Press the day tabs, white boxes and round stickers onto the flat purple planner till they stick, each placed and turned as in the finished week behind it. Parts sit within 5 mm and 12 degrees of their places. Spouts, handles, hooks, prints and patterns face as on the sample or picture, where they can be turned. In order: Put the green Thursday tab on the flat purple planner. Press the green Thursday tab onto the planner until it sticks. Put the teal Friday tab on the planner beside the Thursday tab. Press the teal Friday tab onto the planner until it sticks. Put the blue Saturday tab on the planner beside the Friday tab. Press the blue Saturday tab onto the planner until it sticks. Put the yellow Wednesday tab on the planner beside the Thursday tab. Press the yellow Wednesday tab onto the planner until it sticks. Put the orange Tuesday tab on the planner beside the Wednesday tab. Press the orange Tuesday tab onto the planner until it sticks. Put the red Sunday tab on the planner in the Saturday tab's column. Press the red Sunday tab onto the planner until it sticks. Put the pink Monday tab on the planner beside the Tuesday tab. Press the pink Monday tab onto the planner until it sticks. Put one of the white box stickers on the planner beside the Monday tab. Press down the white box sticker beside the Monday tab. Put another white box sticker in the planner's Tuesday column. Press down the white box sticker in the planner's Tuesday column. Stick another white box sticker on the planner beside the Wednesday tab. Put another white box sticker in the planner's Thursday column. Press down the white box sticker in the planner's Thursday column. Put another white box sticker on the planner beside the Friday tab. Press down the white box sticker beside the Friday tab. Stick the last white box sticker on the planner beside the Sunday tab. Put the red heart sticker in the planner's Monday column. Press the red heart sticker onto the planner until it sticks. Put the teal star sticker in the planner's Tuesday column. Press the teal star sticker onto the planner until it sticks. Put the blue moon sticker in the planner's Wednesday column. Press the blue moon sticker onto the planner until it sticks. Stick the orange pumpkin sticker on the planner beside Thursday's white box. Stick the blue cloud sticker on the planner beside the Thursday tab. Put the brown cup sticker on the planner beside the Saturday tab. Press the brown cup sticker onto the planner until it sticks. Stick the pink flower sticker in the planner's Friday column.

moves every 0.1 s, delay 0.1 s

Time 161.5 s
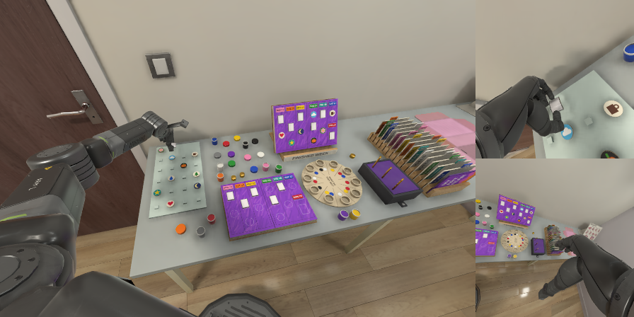C546 R605519289500600500534500594096t515488623i521606624m504606625r487607622l472604602e608500194 L426654412500600498521498402016t516476606i517433608m506456572r490459564l478461559e403583318 E520546

L551499470
L551499470
L552499470m500500501
L552499470e510506504
L552500469e513506506
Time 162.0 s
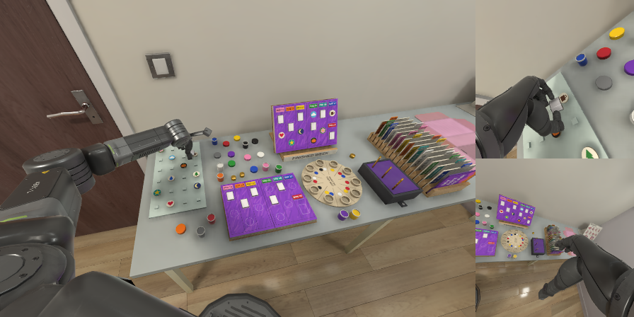C546 R605519289500600500534500594096t515488623i521606624m504606625r487607622l472604602e607500194 L451653398500600498521498402016t516476606i517433608m506456573r490459564l478461559e404586317 E520546

L551500470e516507507
L552500469e521511508
L551499470e524512508
L552500470e527512508
L551500470e530512508
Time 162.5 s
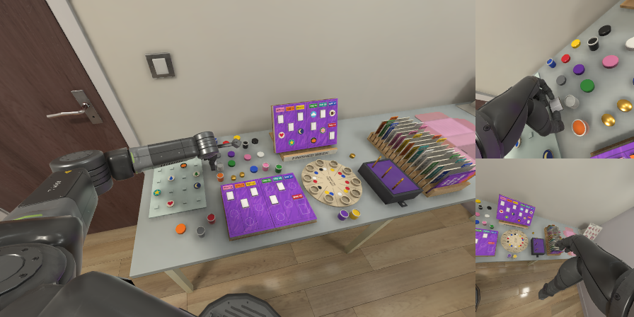C546 R605519289500600500534500594096t515488623i521606624m504606625r487607622l472604602e607500194 L476653383500600498521498402016t516476606i517433608m506456573r490459564l478461559e414591321 E520546

L552500470e534512508
L551499470
L551499470
L550499470
L551500470e543510502
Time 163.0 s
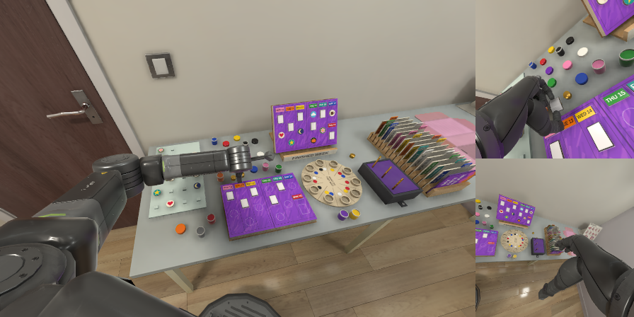C546 R604519289500600500534500594096t515488623i521606624m504606625r487607622l472604602e607500194 L502653368500600498521498402016t516476606i517433608m506456573r490459564l478461559e432597324 E520546

L551500470e545508501
L550499471e547508498
L550500470e548508495
L550499470e549506492
L550499470e550504490
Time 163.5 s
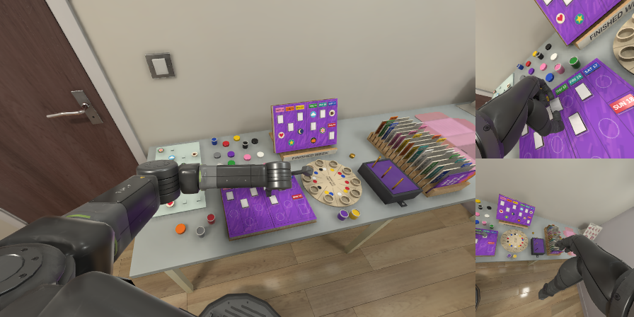C546 R604519289500600500534500594096t515488623i521606624m504606625r487607622l472604602e607500194 L527654353500600498521498402016t516476606i517433608m506456573r490459564l478461559e456601322 E520546

L549499471e550503487
L547501472e549502484
L542503475e543500483
L534507479e536495487
L521510487e524494493
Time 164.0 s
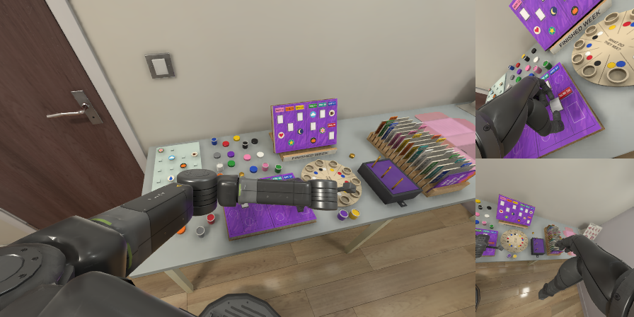C546 R604519290500600500534500594096t515488623i521606624m504606625r487607622l472604602e607500195 L549654340500600498521498402016t516476606i517433608m506456573r490459564l478461559e474602317 E520546

L510511494e513497496
L502510498
L499506500
hold
L499500500
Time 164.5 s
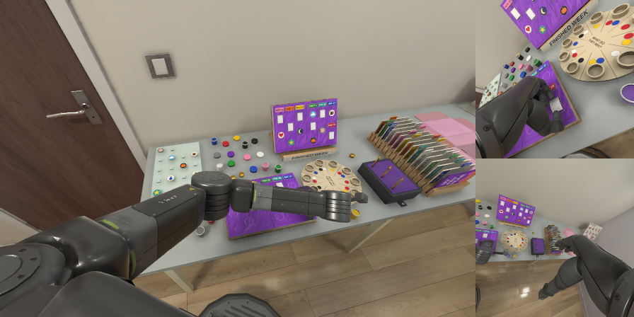C546 R604519290500600500534500594096t515488623i521606624m504606625r487607622l472604602e606500195 L555659337500600498521498402016t516476606i517433608m506456573r490459564l478461559e481601314 E520546

hold
hold
hold
hold
hold
L498499500
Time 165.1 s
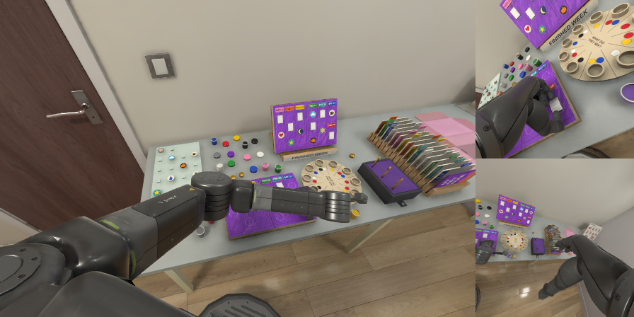C546 R604519290500600500534500594096t515488623i521606624m504606625r487607622l472604602e606500195 L555659337500600498521498402016t516476606i517433608m506456573r490459564l478461559e481601314 E520546

L497499501
hold
hold
hold
L499501500
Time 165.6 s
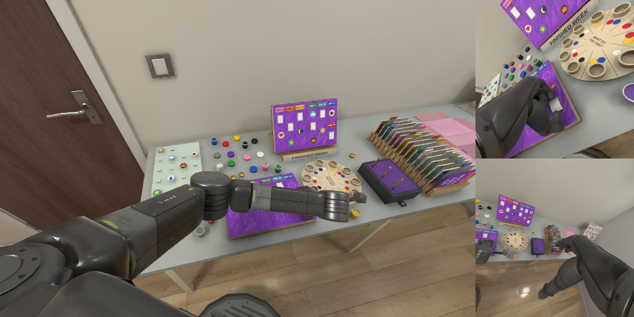C546 R604519290500600500534500594096t515488623i521606624m504606625r487607622l472604602e606500195 L554659337500600498521498402016t516476606i517433608m506456573r490459564l478461559e480601314 E520546

Lt501501500i500498500r500500501
L499501499t500503500i499495500l501500501
Lt500505501i499493500m500500501
Lt499504500r500500501
hold
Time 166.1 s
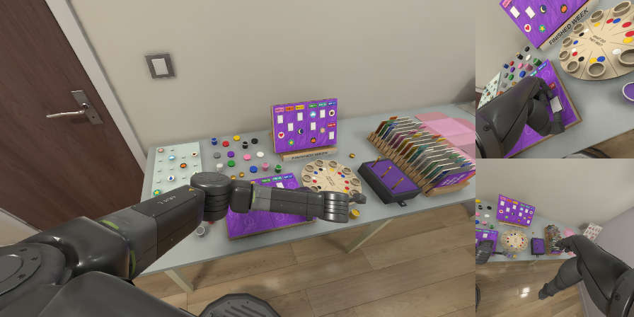C546 R604519290500600500534500594096t515488623i521606624m504606625r487607622l472604602e606500195 L554660337500600498521498402023t517480607i516427608m506456574r490459566l479461559e480602314 E520546

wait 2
L499497500
L499496500
L499491500e501494504
L500488498498500499500e501490506
L502488489496500499500e503490506
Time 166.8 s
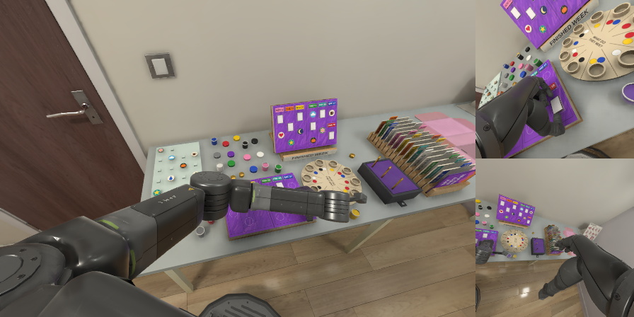C546 R604519290500600500534500594096t515488623i521606624m504606625r487607622l472604602e606500195 L554658337500600498521498402024t516481606i516426608m506456574r490459566l479461560e480600316 E520546

L504494481494500499500e505495501
L504502481495500499500
L502507490
L499509496
L499507499
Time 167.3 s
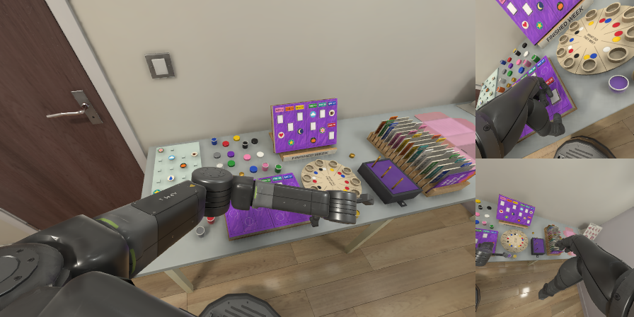C546 R604519290500600500534500594096t515488623i521606624m504606625r487607622l472604602e606500195 L556658330502600491521491403024t516481606i516426608m506456574r490459566l479461560e481600315 E520546

L499505500
L499505500
hold
hold
hold
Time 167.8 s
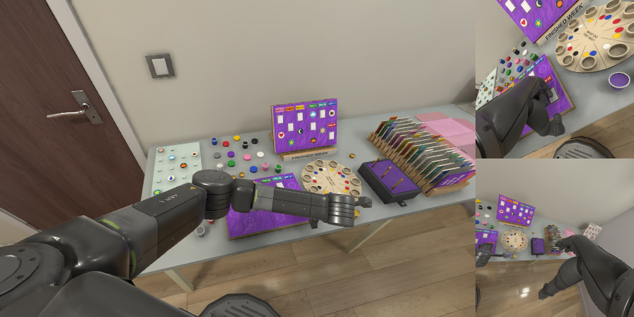C546 R604519290500600500534500594096t515488623i521606624m504606625r487607622l472604602e607500195 L556659330502600492521492403024t516481606i517427606m506456574r490459566l479461560e482600315 E520546

L499496500t501498500i500501502
L495490500t500499500i500500501
L481485502i500501500m500500498r500500498l500500499
L465484504500500500500t500498499i500502499m500500497l500499498
L451489506501500500500t500498500i500502500m500500501r500501500l500499500e455499519
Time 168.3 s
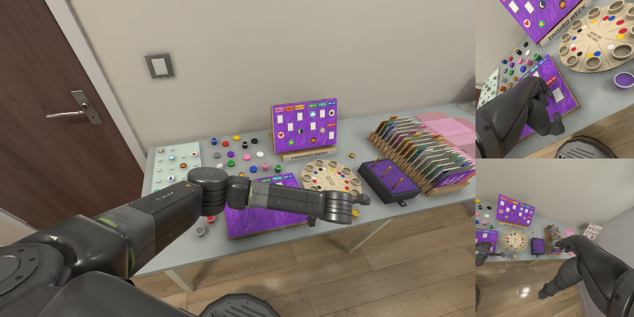C546 R604519290500600500534500594096t515488623i521606624m504606625r487607622l472604602e606500195 L549655331502600491521491403022t516479606i517428607m506456573r490459565l479461559e474600318 E520546

L443495506i500501500m500500501r500500501e448500517
L439499507i500501500m499500500r500500499l500500499e444500513
L439500506500500501500m500500501r500500501l500501501e443499509
L439499506501500501500i500501500m500500499r500500499l500500499e442496506
L439499506t501499500m500500501r500500502l500500501e441494502
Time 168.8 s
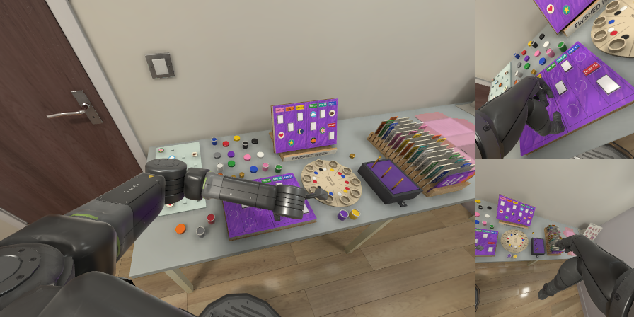C546 R604519290500600500534500594096t515488623i521606624m504606625r487607622l472604602e607500195 L520654334501600493521493402019t516477606i517430607m506456574r490460565l479461559e447599324 E520546

L438500506501500500500i500501500m500500499r499500500e440491499
L439500507t501500500i500500501m500500501r500500501
L439500507501500501500t500499500
L439499507
L439499506e442480483
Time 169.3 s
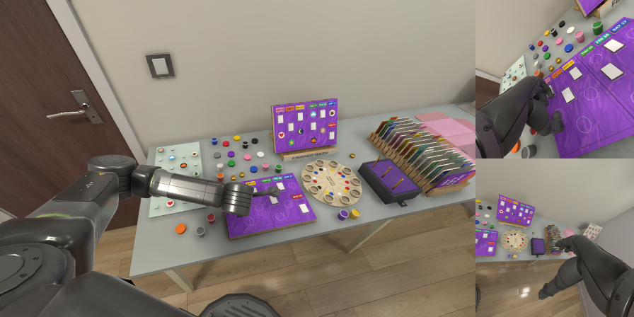C546 R605519289500600500534500594096t515488623i521606624m504606625r487607622l472604602e607500194 L490653337501600495521495402018t517476607i517430608m506456574r490460566l478461559e417594321 E520546

L439499506501499500500e443475480
L440499507
L439500507501500500500
L439500507501500501500
L439500506501500501500
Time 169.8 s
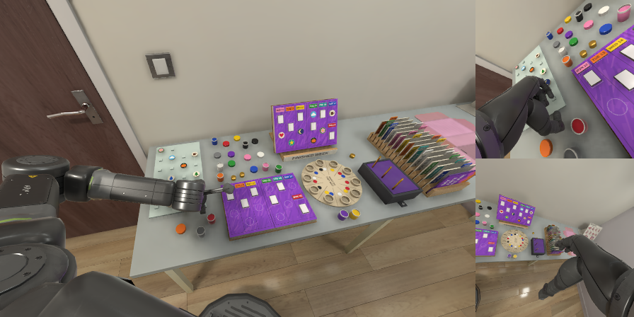C546 R605519289500600500534500594096t515488623i521606624m504606625r487607622l472604602e607500195 L460653340501600497521497402018t517476607i517430608m506456574r490460566l478461559e390581308 E520546

L441501506
L446503506501500500500
L457510505
L470516504
L485517502
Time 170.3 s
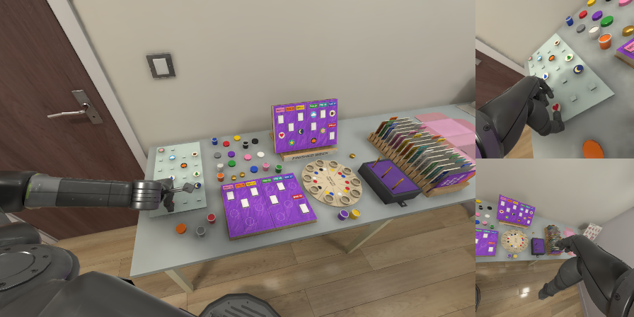C546 R605519290500600500534500594096t515488623i521606624m504606625r487607622l472604602e608500195 L436657343500600498521498402018t517476606i517430608m506456574r490460566l478461559e377569295 E520546

L495514502
L501509501
L501505501
hold
hold
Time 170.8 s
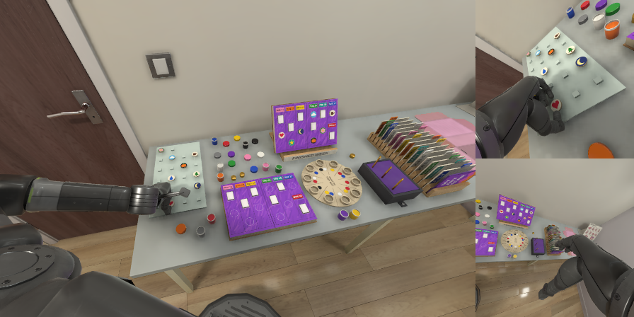C546 R605519290500600500534500594096t515488623i521606624m504606625r487607622l472604602e607500195 L435662343500600498521498402018t517476606i517430608m506456574r490460566l478461559e377571295 E520546

hold
hold
L501499500
L502499500
L502500501
L502500501
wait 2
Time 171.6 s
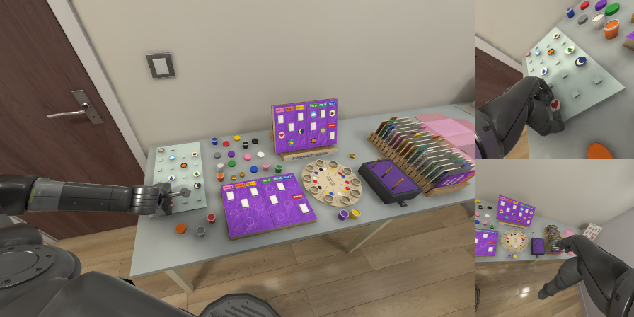C546 R605519290500600500534500594096t515488623i521606624m504606625r487607622l472604602e608500195 L435662343500600498521498402018t517476606i517430608m506456574r490460566l478461559e378571295 E520546

Lt500498500i500503500
Lt500499499i500502499
Lt500499499i500502499m500500498r500500498l500500499
Lt500496500i500503500m500500501r499500500l501500500
Lt500499500i500502500m500500499
Lm500500501r500500501
hold
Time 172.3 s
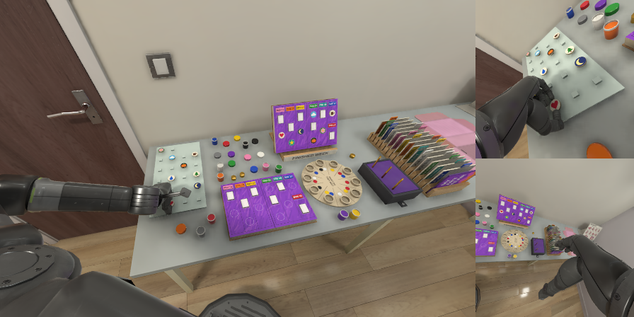C546 R605519290500600500534500594096t515488623i521606624m504606625r487607622l472604602e608500195 L435662343500600498521498402013t517473606i517434608m506456574r490460566l479461559e378571295 E520546

Lt500499500i500502500m500500499r500500499l500500499
Lm500500498r500500498l500500498
Lt500500501i500501500m500500501r500500501l500500501
Lt500499500m499500500r500499500l500501500
Lm500500499r500499499l500500499
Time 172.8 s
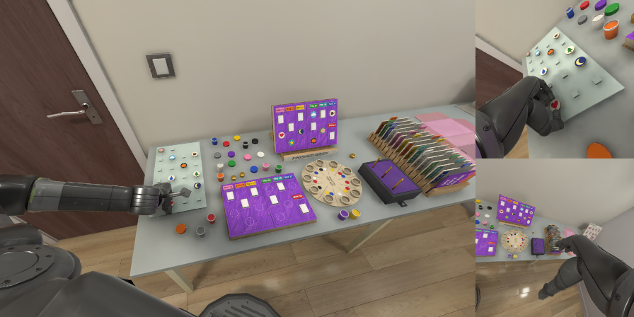C546 R605519290500600500534500594096t515488623i521606624m504606625r487607622l472604602e608500195 L435662343500600498521498402012t517473607i517435608m506457573r490460565l479461559e378571295 E520546

Lt501498500m500500501r500500501l500500501
hold
L500499501
L501498501t500498499
L501496501
L501494500
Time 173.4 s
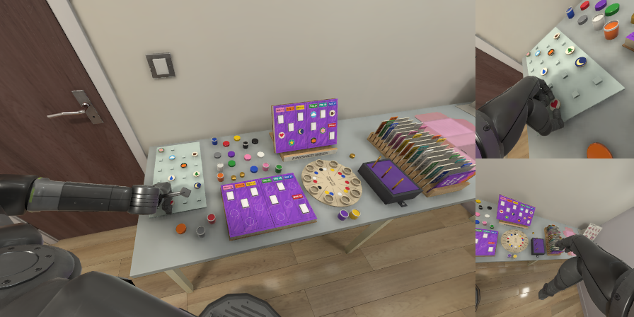C546 R605519290500600500534500594096t515488623i521606624m504606625r487607622l472604602e608500195 L435661343500600498521498402010t517471606i517434608m506457574r490460567l478461560e378571295 E520546

L500493500
L500490500
L500489501
L501492501
L501497500
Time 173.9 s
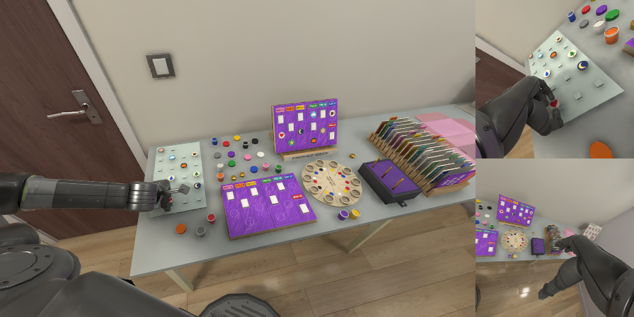C546 R605519290500600500534500594096t515488623i521606624m504606625r487607622l472604602e608500195 L435657343500600498521498402010t517471606i517434608m506457574r490460567l478461560e377569294 E520546

hold
hold
L503495500
L507491499
L520490497
L533493495e514513519
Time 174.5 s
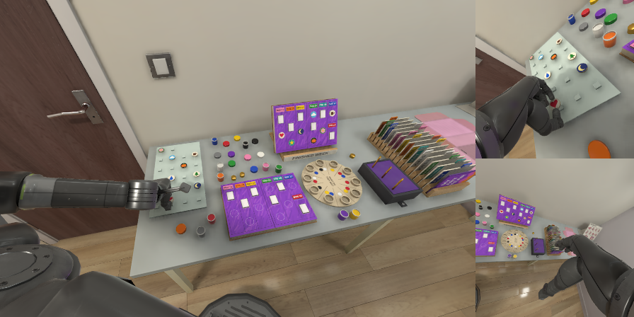C546 R605519290500600500534500594096t515488623i521606624m504606625r487607622l472604602e608500195 L437655343500600498521498402010t517471606i517434608m506457574r490460567l478461560e377569294 E520546

L547496493e523522528
L553498492e531527533
L557499490
L557500490
L557500490
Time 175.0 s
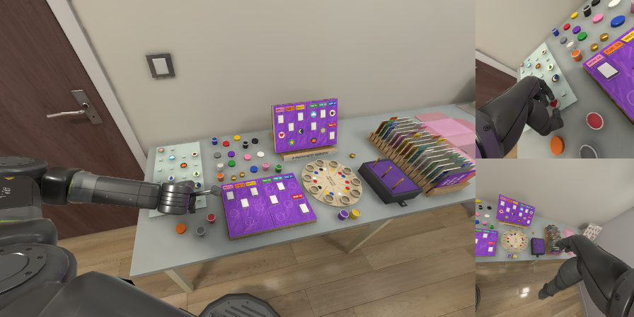C546 R604519289500600500534500594096t515488623i521606624m504606625r487607622l472604602e607500195 L464653338500600498521498402010t517471606i517434608m506457574r490460567l478461560e393583310 E520546

L556500490
L554500490e551525523
L550502491e550520519
L541506493
L529510495
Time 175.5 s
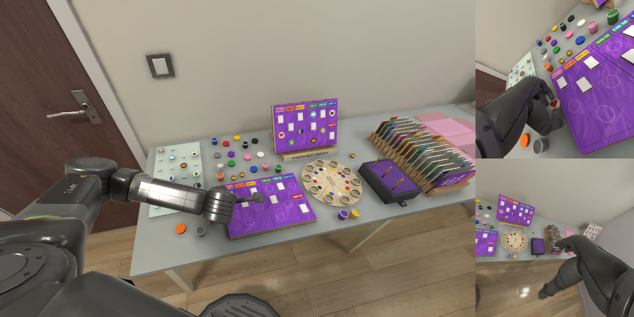C546 R604519289500600500534500594096t515488623i521606624m504606625r487607622l472604602e607500195 L489654333500600498521498402010t517471606i517434608m506457574r490460567l478461560e417595320 E520546

L515512497
L505511499
L500508500
L499505500
hold
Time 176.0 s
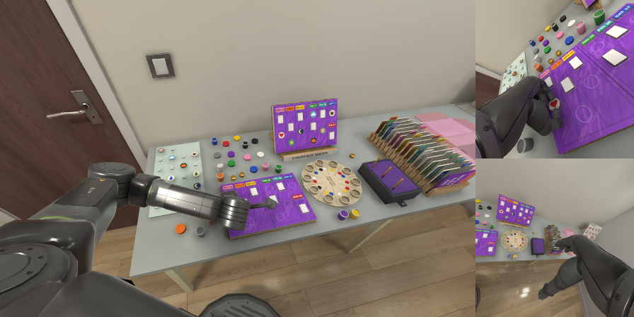C546 R605519289500600500534500594096t515488623i521606624m504606625r487607622l472604602e607500195 L493659332500600498521498402010t517471606i517434608m506457574r490460567l478461560e421599320 E520546

hold
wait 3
L498499500
hold
hold
hold
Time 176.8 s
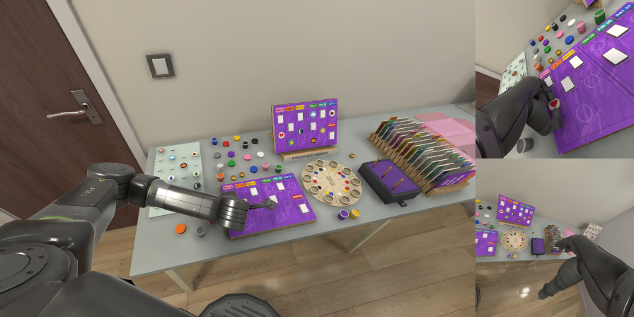C546 R605519289500600500534500594096t515488623i521606624m504606625r487607622l472604602e607500195 L493659332500600498521498402010t517471606i517434608m506457574r490460567l478461560e421599320 E520546

L499501501t500504500i500497500
L499502501t500505500i500496500
hold
L500500500
hold
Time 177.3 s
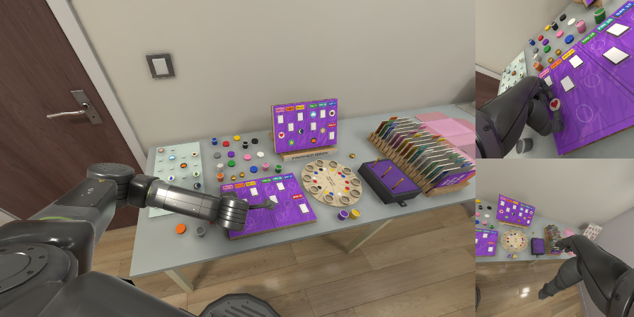C546 R605519289500600500534500594096t515488623i521606624m504606625r487607622l472604602e607500195 L493660333500600498521498402017t517476606i517431608m506457574r490460567l478461560e421599319 E520546

L500499500
L500498500
L500496500
L500493500499500500500
L500492498498500499500
L501493491496500499500
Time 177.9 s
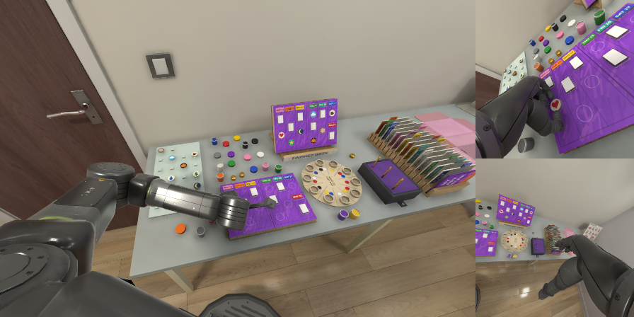C546 R605519289500600500534500594096t515488623i521606624m504606625r487607622l472604602e607500195 L493658332500600497521497402017t517476606i517431608m506457574r490460567l478461560e420598320 E520546

L502496484494500499500
L502500485
L501504491
L501506497e502500501
L500506500
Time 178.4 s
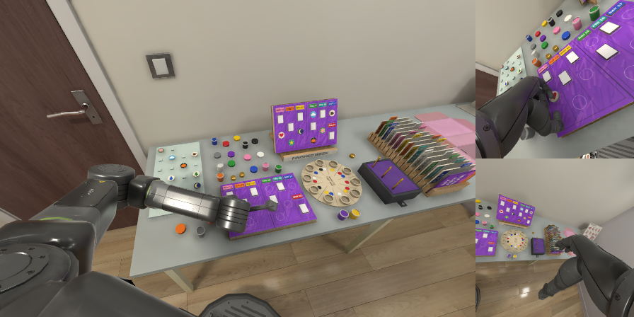C546 R605519290500600500534500594096t515488623i521606624m504606625r487607622l472604602e607500195 L494658326501600491521491403017t517476606i517431608m506457574r490460567l478461560e421600319 E520546

L500505501
L499504500i499499500
hold
L499503499
Li499498502
hold
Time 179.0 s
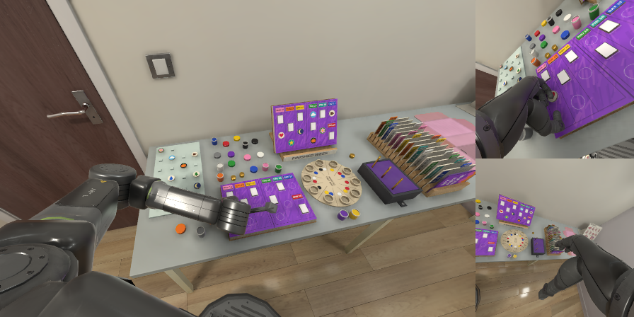C546 R605519290500600500534500594096t515488623i521606624m504606625r487607622l472604602e607500195 L494659327502600492521492403017t517476606i517431606m506457574r490460567l478461560e421600320 E520546

Li499497502
L499500500i499497503
L498494500
L491489503
L479484508
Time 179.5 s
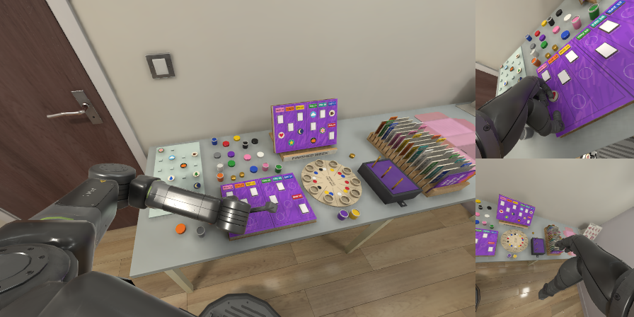C546 R605519290500600500534500594096t515488623i521606624m504606625r487607622l472604602e607500195 L493657327501600492521492403018t517476606i516428609m506457574r490460567l478461560e420599320 E520546

L465486514501500500500i500501499
L453491518
L447497520501500500500e449471483
L445499520501500500500i500501499e450469479
L445500521e454469476
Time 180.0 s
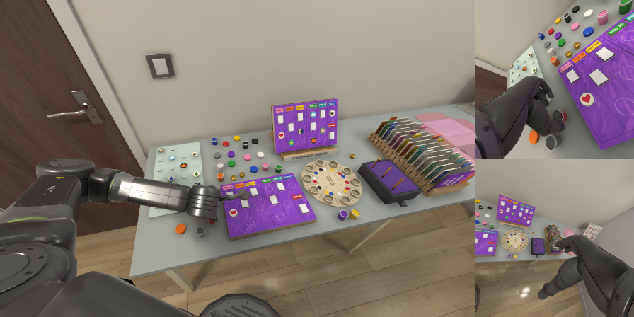C546 R605519290500600500534500594096t515488623i521606624m504606625r487607622l472604602e607500195 L471654335501600493521493402018t517476606i517429608m506457574r490460567l479461560e398587313 E520546

L445500521501500500500e458470473
L445499521502500500500
L446499520
L445499521501500501500
L446499521501500501500
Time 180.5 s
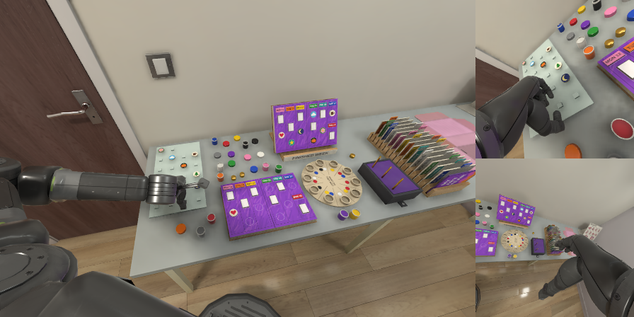C546 R605519289500600500534500594096t515488623i521606624m504606625r487607622l472604602e607500195 L444653346501600495521495402017t517476606i517430608m506457574r490460567l478461560e380572299 E520546

L447500521502500500500
L450502520502500500500
L457508517
L470515512501500501500
L483518507
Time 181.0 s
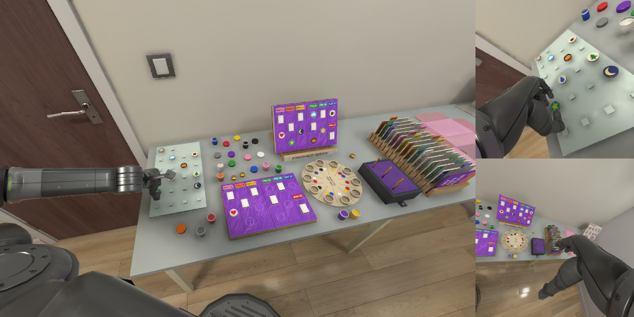C546 R605519290500600500534500594096t515488623i521606624m504606625r487607622l472604602e608500195 L422656354501600497521497402017t517476606i517430608m506457574r490460567l478461560e374564291 E520546

L493515503
L499510501
L502505500
L501503500
hold
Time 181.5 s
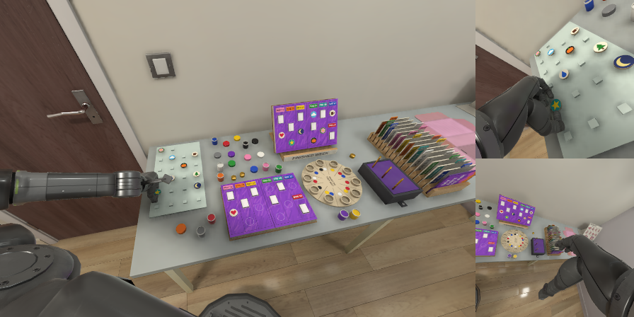C546 R605519289500600500534500594096t515488623i521606624m504606625r487607622l472604602e608500195 L419661355500600498521498402017t517476606i517430608m506457574r490460567l478461560e375566291 E520546

hold
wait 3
L502499501
hold
hold
L501499500
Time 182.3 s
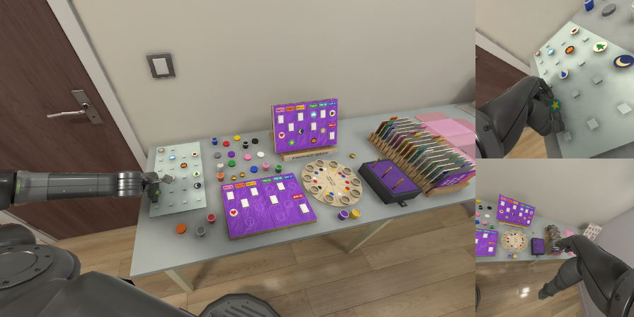C546 R605519289500600500534500594096t515488623i521606624m504606625r487607622l472604602e608500195 L419662355500600498521498402017t517476606i517430608m506457574r490460567l479461560e375566291 E520546

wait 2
Lt500496500i501505500
hold
Lt499500500i500501500r500500499
Lt500499500i500500499m500500498r500500498l500500498
Lm500500497r500500497
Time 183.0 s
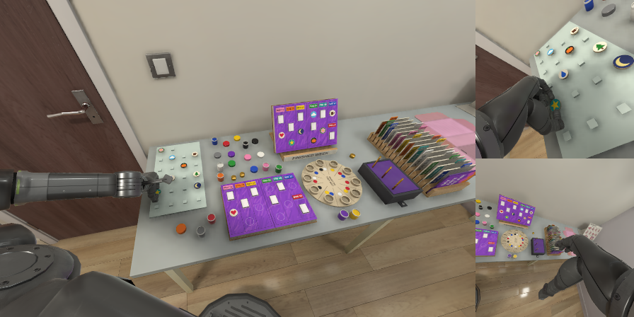C546 R605519289500600500534500594096t515488623i521606624m504606625r487607622l472604602e608500195 L419662355500600498521498402014t517474606i517433607m506457574r490460566l478461560e375566291 E520546

Li500501500l501500497
Lt500501500i500501501m500500501r500500501l501500501
Lt500499499i500501500
Lt500498500m500500501r500499500l500500501
Lm500500498r500499498l500500498
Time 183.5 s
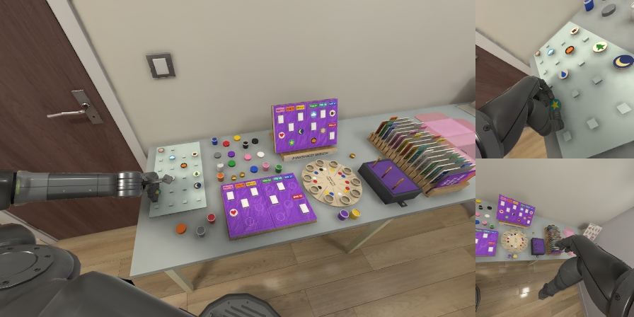C546 R605519289500600500534500594096t515488623i521606624m504606625r487607622l472604602e608500195 L419662355500600498521498402012t517473606i518434607m506457573r490460565l479461559e375566291 E520546

hold
Lm500500498r500500498
hold
Li500501500m500500499
L501498501
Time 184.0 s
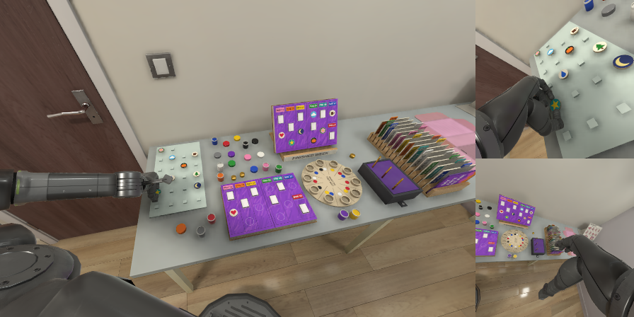C546 R605519289500600500534500594096t515488623i521606624m504606625r487607622l472604602e608500195 L419662355500600498521498402012t517472607i517434607m506457571r490459563l479461557e375566291 E520546

L501497501
L501496501t500498499
L500494500
L501491500
L501489500
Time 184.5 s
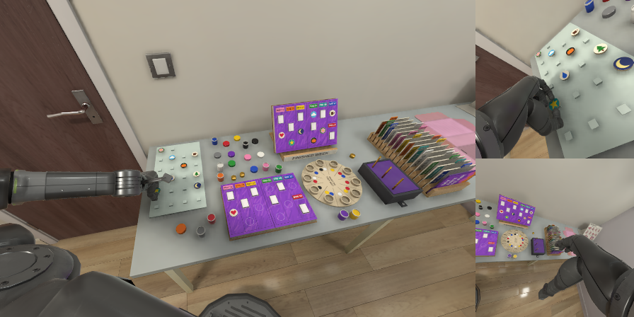C546 R605519289500600500534500594096t515488623i521606624m504606625r487607622l472604602e608500195 L419659355500600498521498402010t517471606i518435607m506457570r490459563l479461557e374565291 E520546

L501490500
Li500501500
hold
hold
hold
